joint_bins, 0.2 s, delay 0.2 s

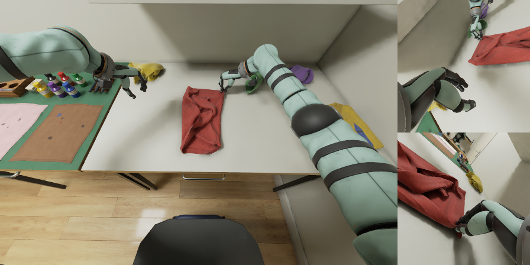R joints 84 28 -32 34 113 -83 -34, 721 -113 801, 0 14 -99, 40 91 13, 0, tips 14 34 105, 19 42 106, 4 37 104. L joints 107 81 -89 106 105 -51 32, 591 215 902, 0 0 -100, -83 56 0, 31, tips 12 -18 105, 18 -61 105, 4 -61 105. Torso joints 132. Base. Head 0 41. Camera 221 1 1222, 53 0 -85, 0 -100 0

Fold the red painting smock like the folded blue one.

135 126 116 135 116 126 147 0 128 128 128 128 128 128 128 128 128 128 128 128 128 128 128 128 97 128 128 128 128 128 128 128 128 128 128 128 128 128 128 128
